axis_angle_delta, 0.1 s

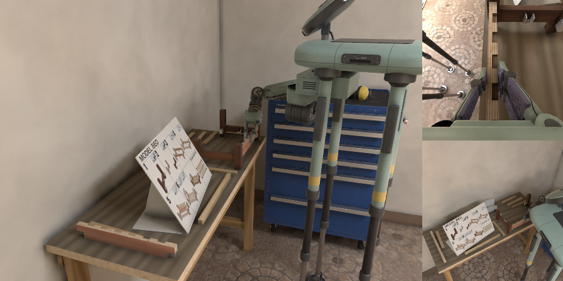R 478 4 78, -15 64 -75, 97 23 0, 18. Base. Camera -215 1373 660, 52 -77 -36, -83 -55 -2

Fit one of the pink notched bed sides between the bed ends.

position: 0.0 -0.1 -1.0; rotation: -0.71 -0.63 -0.32 0.1; gripper: 0.1
